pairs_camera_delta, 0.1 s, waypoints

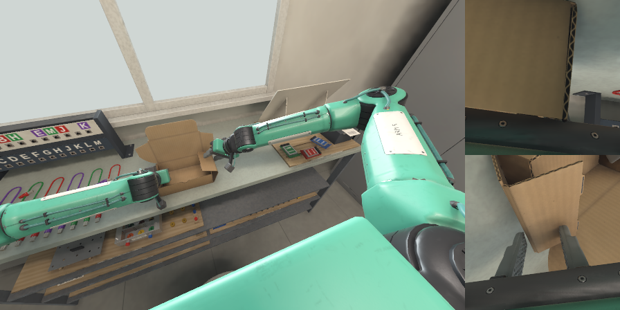R -92 8 671, -66 29 70, -75 -24 -61, 42. L -312 82 657, -25 -5 97, -95 23 -23, 9. Base. Head -20 45. Camera 1359, 0 -71 -71

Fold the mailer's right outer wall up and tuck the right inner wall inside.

R: position x=-14 y=+2 z=+1 rotation rx=+5.6 ry=+5.9 rz=-2.3 grip=-1 | L: position x=+2 y=+6 z=+6 rotation rx=+0.5 ry=+0.2 rz=+0.0 grip=-4 | base forward=+0 left=+1 turn_left=+0.0 | head pan=+0.2 tilt=+0.0
